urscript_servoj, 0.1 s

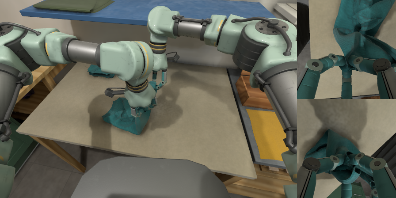R joints 99 7 -101 67 148 -107 -87, 530 4 185, -20 5 -98, -98 2 21, 6, tips 0 -12 144, 9 4 144, -10 5 145. L joints 97 23 -91 124 118 -106 -11, 411 39 186, 19 -6 -98, 82 55 13, 3, tips 0 11 144, 8 -4 143, -7 -3 143. Torso joints 361. Base. Head 3 49. Camera 105 4 593, 66 3 -75, 5 -100 0
servoj([1.7330, 0.1185, -1.7620, 1.1663, 2.5803, -1.8650, -1.5099]) # right
rq_move(245) # right
set_thumb([0.000, -0.012, 0.144]) # right
set_index([0.009, 0.004, 0.144]) # right
set_middle([-0.010, 0.005, 0.145]) # right
servoj([1.6876, 0.3978, -1.5804, 2.1720, 2.0591, -1.8445, -0.1998]) # left
rq_move(250) # left
set_thumb([0.000, 0.011, 0.144]) # left
set_index([0.008, -0.004, 0.143]) # left
set_middle([-0.007, -0.003, 0.143]) # left
set_torso([0.361])
set_base([0.000, 0.000, 0.0000])
set_head([0.0497, 0.8491])

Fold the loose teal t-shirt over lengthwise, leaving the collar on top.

servoj([1.7490, 0.1951, -1.7775, 1.2651, 2.5716, -1.8321, -1.4863]) # right
rq_move(255) # right
set_thumb([0.000, -0.004, 0.141]) # right
set_index([-0.002, -0.001, 0.138]) # right
set_middle([0.001, -0.001, 0.139]) # right
servoj([1.6897, 0.3444, -1.5787, 2.1626, 2.0470, -1.8355, -0.1845]) # left
rq_move(233) # left
set_thumb([0.000, -0.007, 0.133]) # left
set_index([-0.015, 0.008, 0.125]) # left
set_middle([0.016, 0.009, 0.125]) # left
set_base([0.005, 0.007, 0.0186])
